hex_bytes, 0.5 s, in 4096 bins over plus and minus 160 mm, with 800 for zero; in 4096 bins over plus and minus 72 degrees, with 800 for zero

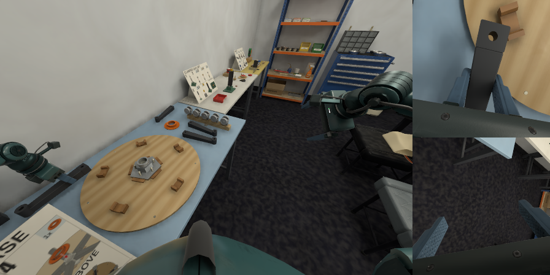R 367 272 411, -2 78 62, -3 -62 78, 110. L -576 502 331, 10 97 23, 91 0 -41, 33. Base. Camera 581, 0 64 77, 100 0 0

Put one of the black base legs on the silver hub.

800800800800800800000800800800800800800FF17808747B1
